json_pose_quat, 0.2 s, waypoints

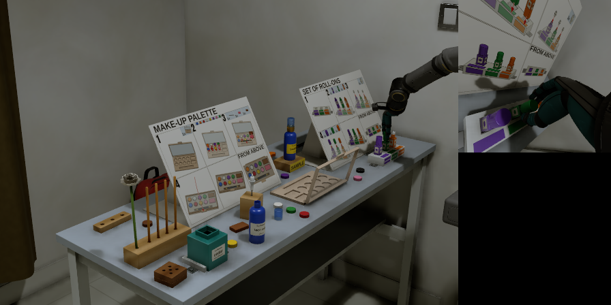R 513 -101 90, -1 0 -100, 59 -81 -1, 29, tips 13 18 104, 18 60 106, 4 60 105. Base. Camera -389 1744 739, 63 -70 -34, -74 -67 0
{"arm": {"position": [0.513, -0.101, 0.090], "rotation": [0.002, -0.951, -0.308, 0.004], "gripper": 0.029, "thumb": [0.013, 0.018, 0.104], "index": [0.018, 0.060, 0.106], "middle": [0.004, 0.060, 0.105]}, "base": [0.000, 0.000, 0.000]}

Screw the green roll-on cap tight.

{"arm": {"position": [0.513, -0.100, 0.091], "rotation": [0.002, -0.846, -0.533, 0.000], "gripper": 0.030, "index": [0.018, 0.061, 0.105]}}
